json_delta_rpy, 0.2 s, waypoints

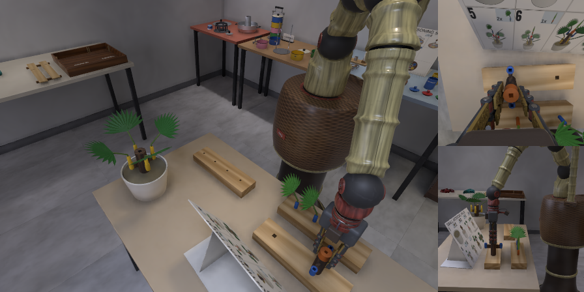R 383 505 148, -1 0 -100, 33 -94 0, 34. Camera 797 706 827, -30 -71 -64, -92 39 0

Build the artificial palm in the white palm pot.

{"arm": {"position": {"x": 0.0, "y": 0.0, "z": -0.1}, "grip": 0.16}}
